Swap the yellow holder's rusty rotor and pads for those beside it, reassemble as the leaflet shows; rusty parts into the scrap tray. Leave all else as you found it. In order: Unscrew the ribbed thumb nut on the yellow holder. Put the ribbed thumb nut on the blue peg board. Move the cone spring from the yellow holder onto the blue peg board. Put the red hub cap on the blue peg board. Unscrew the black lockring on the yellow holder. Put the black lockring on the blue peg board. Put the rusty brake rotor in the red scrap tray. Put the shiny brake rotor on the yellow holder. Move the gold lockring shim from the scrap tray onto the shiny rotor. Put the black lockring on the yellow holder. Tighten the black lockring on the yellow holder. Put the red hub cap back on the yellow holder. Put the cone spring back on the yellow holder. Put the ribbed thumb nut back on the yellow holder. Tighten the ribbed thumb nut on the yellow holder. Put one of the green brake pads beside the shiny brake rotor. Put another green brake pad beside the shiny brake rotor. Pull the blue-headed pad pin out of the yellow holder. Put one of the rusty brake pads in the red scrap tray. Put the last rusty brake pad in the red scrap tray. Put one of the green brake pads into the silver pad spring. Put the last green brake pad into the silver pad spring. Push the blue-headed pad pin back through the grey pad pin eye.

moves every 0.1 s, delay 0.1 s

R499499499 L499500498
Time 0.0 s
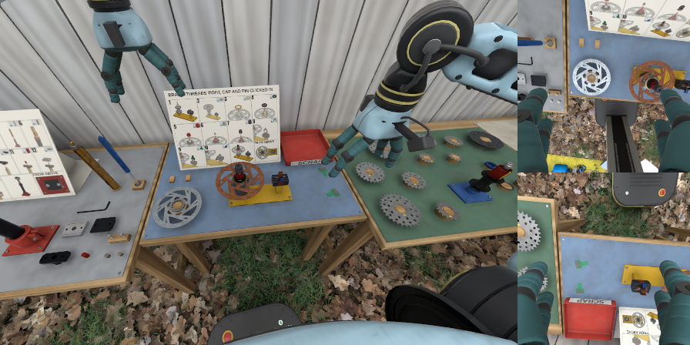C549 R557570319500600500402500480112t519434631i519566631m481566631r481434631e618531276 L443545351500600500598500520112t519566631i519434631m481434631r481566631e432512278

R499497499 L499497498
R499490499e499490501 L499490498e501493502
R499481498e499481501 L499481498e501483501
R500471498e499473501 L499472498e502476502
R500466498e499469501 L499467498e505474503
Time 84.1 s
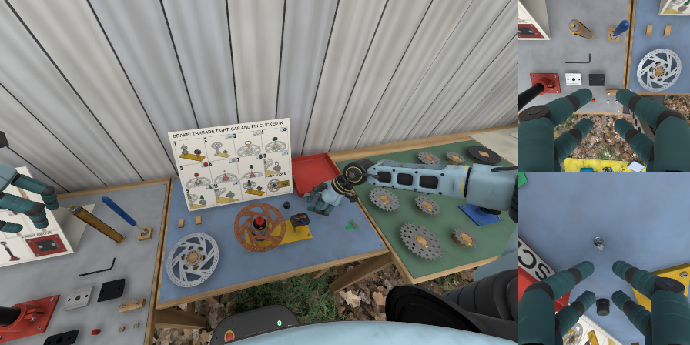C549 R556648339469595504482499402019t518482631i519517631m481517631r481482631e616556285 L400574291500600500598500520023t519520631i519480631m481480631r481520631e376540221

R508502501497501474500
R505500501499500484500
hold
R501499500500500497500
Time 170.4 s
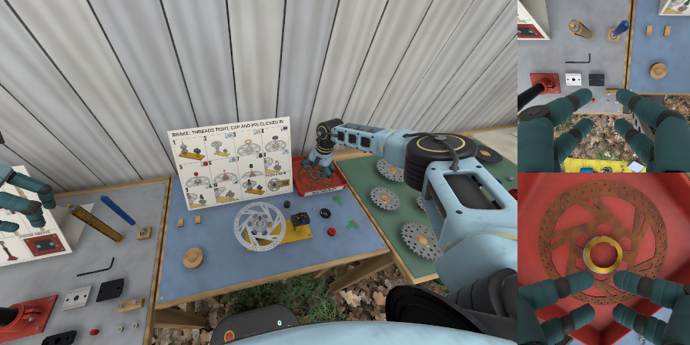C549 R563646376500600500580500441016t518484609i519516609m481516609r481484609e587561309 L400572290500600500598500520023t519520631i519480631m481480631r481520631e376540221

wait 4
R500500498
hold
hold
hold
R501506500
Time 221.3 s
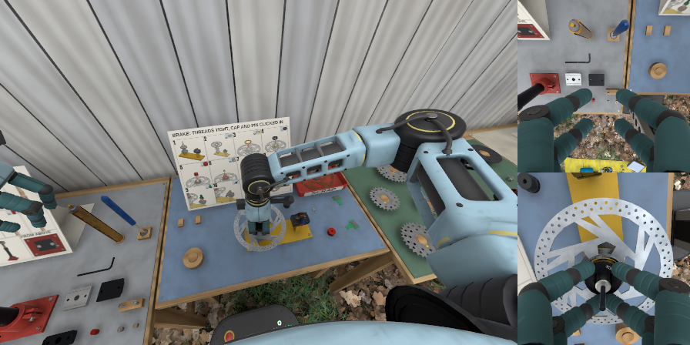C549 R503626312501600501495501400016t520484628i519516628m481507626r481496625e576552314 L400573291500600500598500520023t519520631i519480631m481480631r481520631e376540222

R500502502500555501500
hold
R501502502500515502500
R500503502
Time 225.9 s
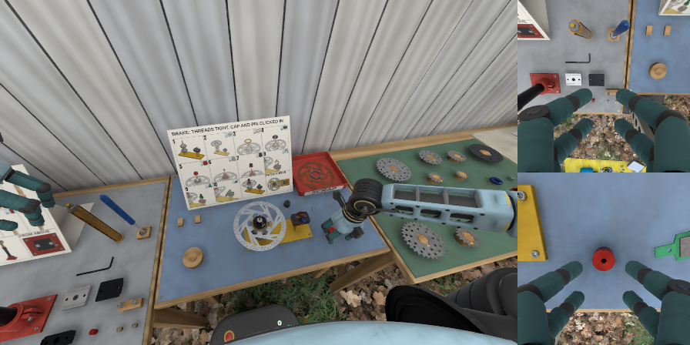C549 R568646311500600500598500520041t519472631i519529631m481528631r481471631e623556272 L400572291500600500598500520023t519520631i519480631m481480631r481520631e376539222

R500514500t500510497i500483495m500484496r500516496
Rt500501500i500499500m500499500r500501500
R500505499m500503501
Rt500495502i500507502e499498504
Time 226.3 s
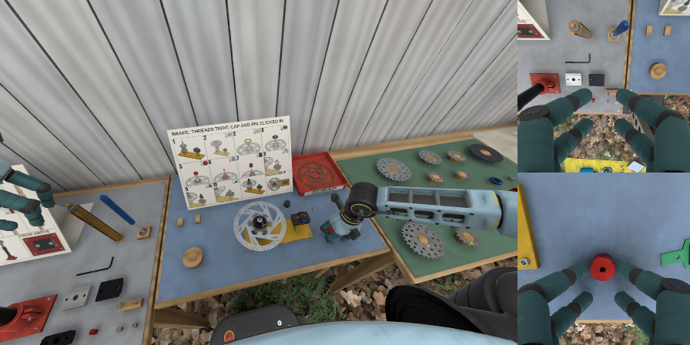C549 R568651311500600500598500520024t519479629i519519629m481518629r481481629e622557274 L400572291500600500598500520023t519520631i519480631m481480631r481520631e376539222

hold
Rt500499500
hold
hold
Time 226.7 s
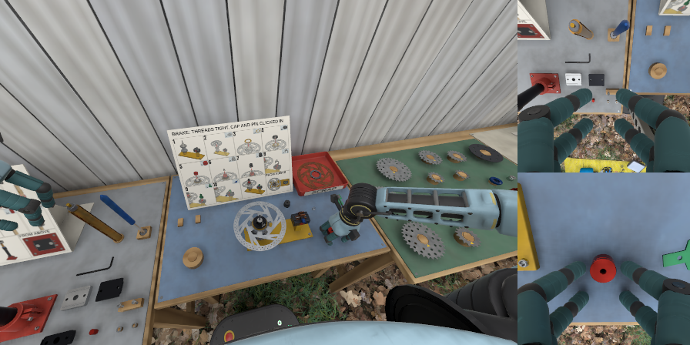C549 R568651311500600500598500520035t519474631i519525631m481525631r481475631e622557275 L400572291500600500598500520023t519520631i519480631m481480631r481520631e376539222

hold
Rt500510500i500495500m500490500r500510500
hold
Rt500505500i500495500m500495500r500505500
Rt500504500i500495500m500495500r500504500
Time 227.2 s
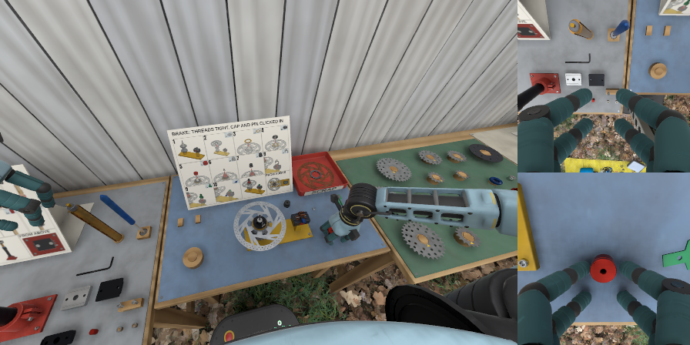C549 R568651311500600500598500520026t519481631i519523631m481520631r481481631e622556275 L400572291500600500598500520023t519520631i519480631m481480631r481520631e376539222

Rt500505498i500490497m500492497r500508497
Rt500516493i500475489m500476489r500523489
Rt500525487i500463479m500466479r500534479
Rt500523488i500464480m500472483r500528483
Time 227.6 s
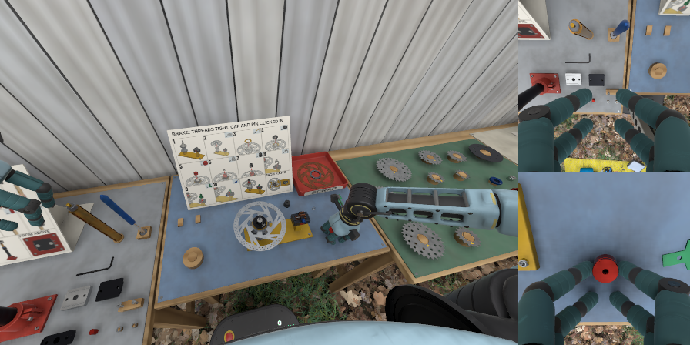C549 R568651311500600500598500520021t519483631i519520631m481510629r481490629e622556275 L400572291500600500598500520023t519520631i519480631m481480631r481520631e376539222

R501498499t500522489i500465481m500479487r500521487
R501495499t500520491i500466483m500481489r500519489
R500492500i500467483
R500489499m500482489r500518489
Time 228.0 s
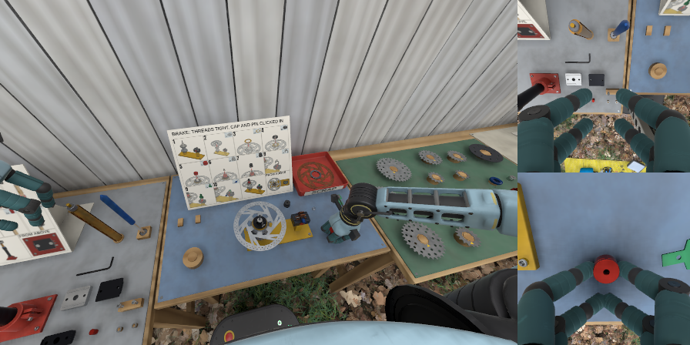C549 R568651311500600500598500520019t519485630i519520631m481505627r481495626e622556274 L400572291500600500598500520023t519520631i519480631m481480631r481520631e376539222

R500490499t500519492i500468484m500482490r500518490
R500493500t500518492i500469485m500483490r500517490
Rt500518493m500484491r500516491
Ri500470486
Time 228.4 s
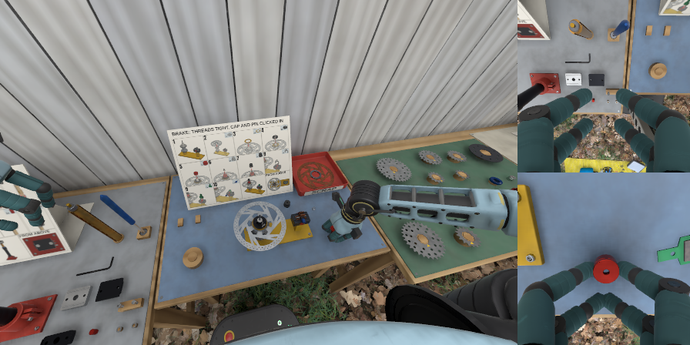C549 R568648311500600500598500520019t519485630i519520631m481505627r481495627e623556273 L400572291500600500598500520023t519520631i519480631m481480631r481520631e376539222

Rt500517493i500471486r500515491
Ri500471487m500485492r500515492
R500496499t500516494i500473488m500487493r500513493
R500476499
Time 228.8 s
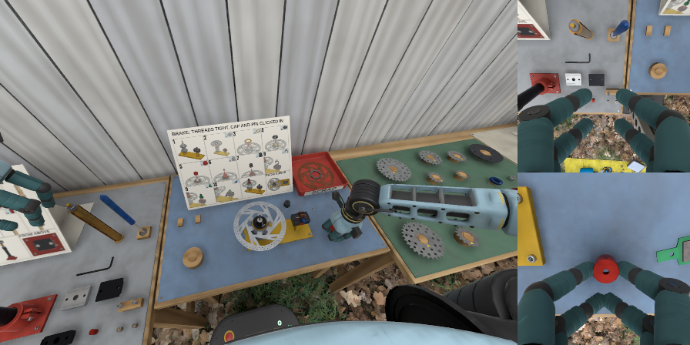C549 R568648311500600500598500520019t519485630i519520631m481506627r481495627e623556273 L400572291500600500598500520023t519520631i519480631m481480631r481520631e376539222

R498454499t500515494i500474488
R488438498i500475489m500488494r500512494
R474434496m500489494r500511494
R455444495t500514495i500476490
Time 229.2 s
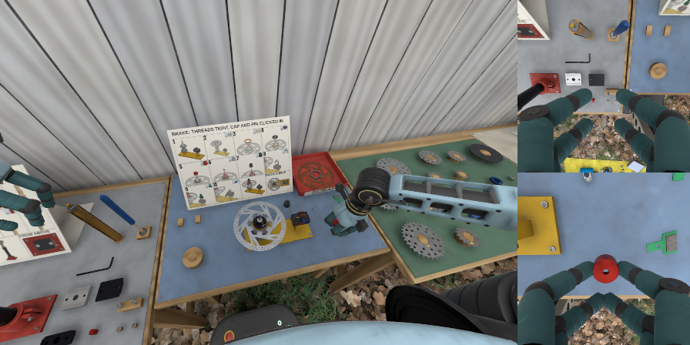C549 R566634311500600500598500520019t519484630i519520631m481506627r481495627e624554269 L400572291500600500598500520023t519520631i519480631m481480631r481520631e376539222

R438457495m500490495r500510495e476489552 Le500500500
R427468494e462485568
R422474494i500477491
R420475493
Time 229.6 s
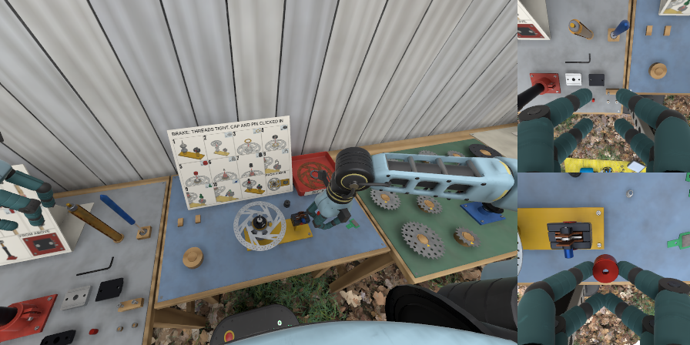C549 R547620310500600500598500520020t519484631i519520631m481506627r481495627e619551281 L400572291500600500598500520023t519520631i519480631m481480631r481520631e376539222

R419476492t500513495i500478492m500491496r500509496
R419476491i500479492m500492496r500508496
R421478491t500512495
R432490492i500480492r500507496
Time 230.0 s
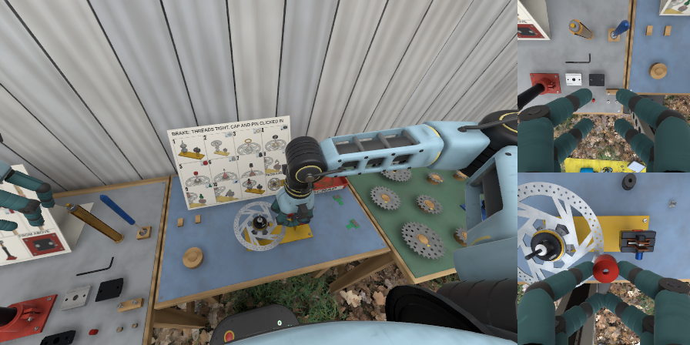C549 R521612309501600500598499520020t519484631i519520631m481506627r481494627e599546303 L400572291500600500598500520023t519520631i519480631m481480631r481520631e376539222

R447504494m500493496
R468513495t500511496e467504513
R484514497t500512496i500479492m500492496r500508496e482503506
R495510498t500513495i500478491m500491496r500509496e494501502
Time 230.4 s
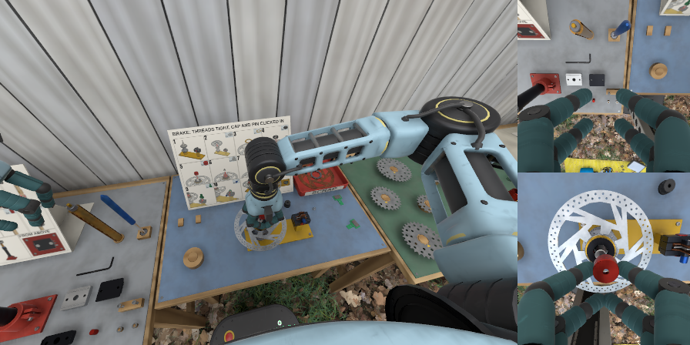C549 R505613307501600500598499520020t519484630i519520631m481506627r481494627e581546312 L400572290500600500598500520023t519520631i519480631m481480631r481520631e376540222

Re499501500
hold
Rt500512495r500508496
Ri500479492m500492496
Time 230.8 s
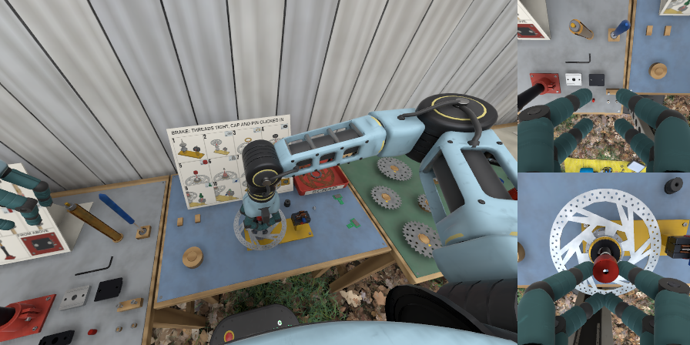C549 R504614307500600500598500520020t519484631i519520631m481506627r481494627e579545312 L400570291500600500598500520023t519520631i519480631m481480631r481520631e376539222

hold
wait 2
R501501500
hold
Ri500478491m500491496r500509496
